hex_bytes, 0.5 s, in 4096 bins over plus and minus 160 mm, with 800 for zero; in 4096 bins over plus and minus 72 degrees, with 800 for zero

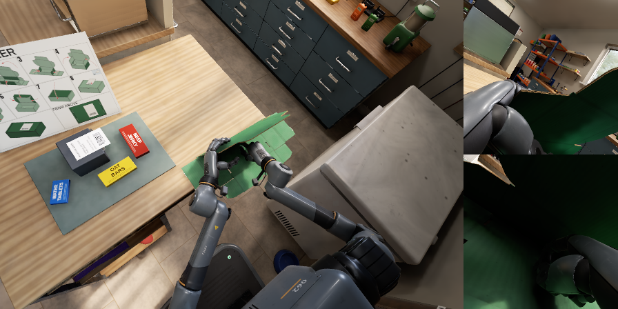R 232 858 405, -17 94 31, -42 -35 84, 0, tips 35 78 94, 30 112 120, 6 40 65, -13 37 59. L 140 714 346, 76 25 60, 56 24 -80, 59, tips 17 -9 124, 27 -83 125, 6 -85 125, -16 -87 121. Base. Camera 1645, 18 89 41, 98 -20 0

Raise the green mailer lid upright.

800800800800800800FFF8008008007F67EE7FF8008008008008008007FA81A80180B7F980961480080080080080080080080080080181C801800800800
